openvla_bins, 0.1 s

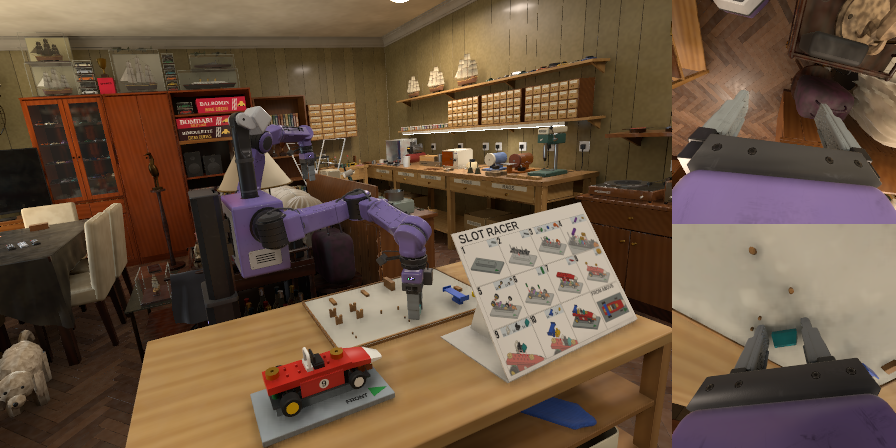R 210 226 965, 9 97 24, 34 -26 91, 46. L -136 -233 1830, 9 97 24, -39 -19 90, 94. Base. Camera 492, -9 -97 -24

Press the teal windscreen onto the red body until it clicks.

128 128 128 128 128 128 60 128 128 128 128 128 128 255 128 128 128
